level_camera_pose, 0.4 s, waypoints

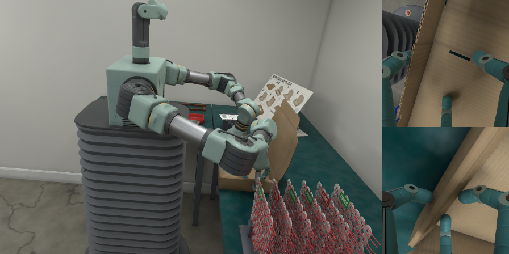R 288 632 917, 1 100 6, 6 -6 100, 41, tips 0 -29 133, 25 15 133, -25 15 133. L 213 631 1151, -26 95 15, 69 8 72, 95, tips 0 53 147, 46 -27 147, -54 -28 145. Base. Camera 661, 3 41 91, 100 -7 0
R572658479501600506506494600041t500500500i500500500m500500500 L553658538474595515569508572095t500500500i500500500m500500500 B500500500

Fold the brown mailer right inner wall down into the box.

R572659479500600500506500600042t500501500i501500500m500499500 L553660538472594519569506572103i496507499m484496501
